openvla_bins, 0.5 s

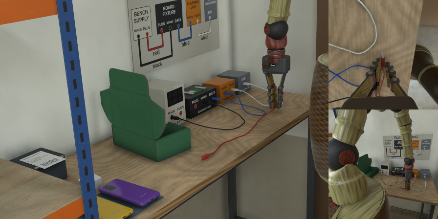R 416 -24 1873, 7 95 30, 83 12 -55, 10. Camera 617, -7 -95 -31

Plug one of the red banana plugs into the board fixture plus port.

89 106 117 123 65 108 0
